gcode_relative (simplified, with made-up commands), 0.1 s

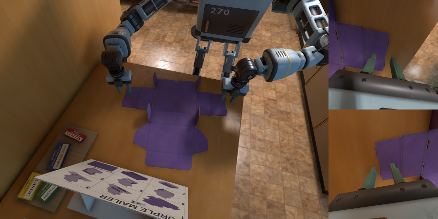R 552 -442 806, -1 10 -99, -23 97 10, 40. L 476 73 804, 1 -10 -100, -5 99 -10, 40. Base. Camera 1112 -96 1544, -55 -13 -82, -25 97 1

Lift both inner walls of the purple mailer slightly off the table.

T1 G91 G1 X-0.5 Y0.3 Z-7.2
T2 G91 G1 X-0.1 Y-0.6 Z-6.5
